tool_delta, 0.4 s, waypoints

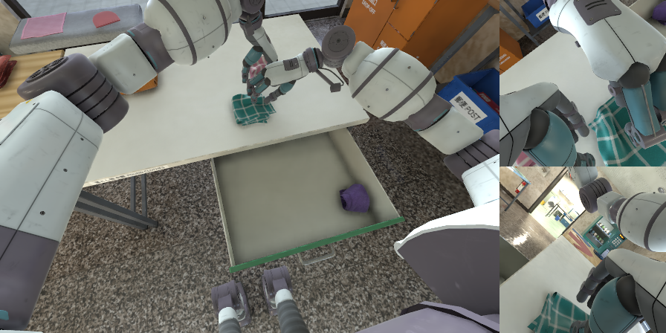R 39 480 490, -46 88 10, -87 -42 -25, 31, tips 21 32 153, 30 83 154, 6 84 154. L 9 482 582, -39 92 -9, -88 -40 -24, 28, tips 21 -34 153, 30 -82 155, 5 -82 154. Base. Head -15 64. Camera 1354, 0 90 44, 100 0 0

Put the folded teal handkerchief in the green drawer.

R502507502506502500501t500500500i500502500m500501500 L502508501504501500501t500500500i500499499m500499500 B500500500 E501500
